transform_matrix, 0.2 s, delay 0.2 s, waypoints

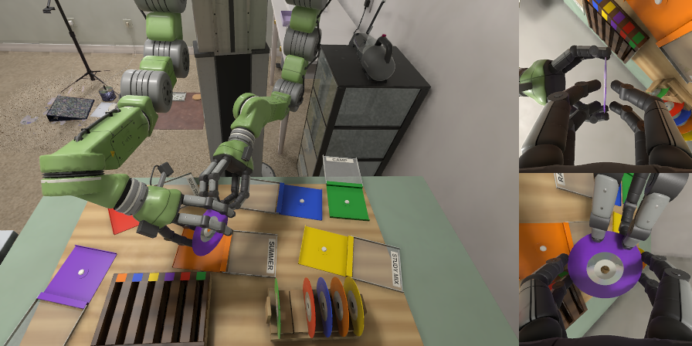R 620 -156 175, 10 71 -70, 29 65 70, 103, tips 19 -60 147, 18 59 147, -18 59 147, -18 -60 147. L 572 -129 187, 84 -45 -30, 12 70 -71, 13, tips 18 15 146, 18 -14 146, -18 -14 146, -18 14 146. Base. Camera 912 -130 662, -64 17 -75, 21 98 4
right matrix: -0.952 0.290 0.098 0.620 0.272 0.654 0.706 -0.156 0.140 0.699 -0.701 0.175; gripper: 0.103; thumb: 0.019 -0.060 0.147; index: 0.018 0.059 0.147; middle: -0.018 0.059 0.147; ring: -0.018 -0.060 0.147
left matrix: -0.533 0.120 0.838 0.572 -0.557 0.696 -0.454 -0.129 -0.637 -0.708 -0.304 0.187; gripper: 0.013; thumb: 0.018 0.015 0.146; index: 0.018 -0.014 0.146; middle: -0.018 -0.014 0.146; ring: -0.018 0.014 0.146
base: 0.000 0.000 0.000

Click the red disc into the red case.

right matrix: -0.945 0.315 0.086 0.611 0.298 0.727 0.618 -0.215 0.132 0.610 -0.781 0.171; gripper: 0.089; thumb: 0.018 -0.059 0.147; index: 0.018 0.054 0.148; middle: -0.018 0.055 0.148; ring: -0.018 -0.055 0.148
left matrix: -0.526 0.122 0.842 0.552 -0.558 0.698 -0.450 -0.099 -0.642 -0.706 -0.299 0.196; middle: -0.018 -0.015 0.147
base: 0.000 0.000 -0.001
